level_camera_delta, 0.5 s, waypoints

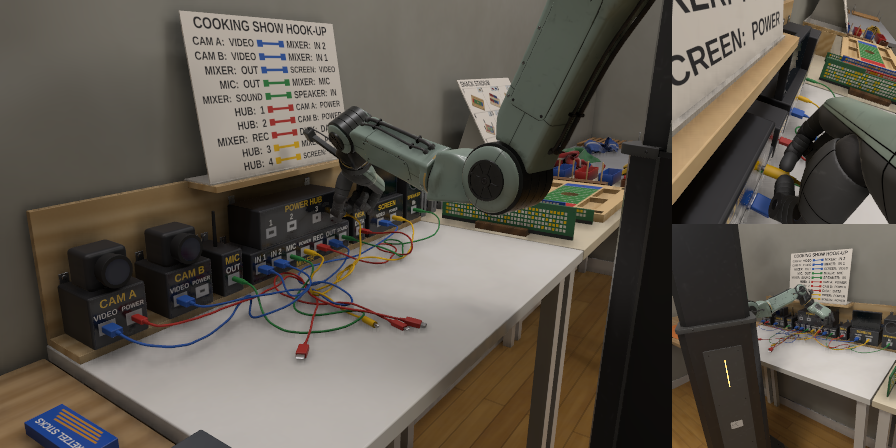R 16 322 1195, -32 92 21, 62 4 79, 0, tips 21 43 129, 25 66 131, 8 54 75, -14 52 67. Base. Camera 426, 0 27 96, 100 1 0

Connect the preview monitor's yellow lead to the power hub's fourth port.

R491498505500499501501t505523486i505477483m500500500r500500500
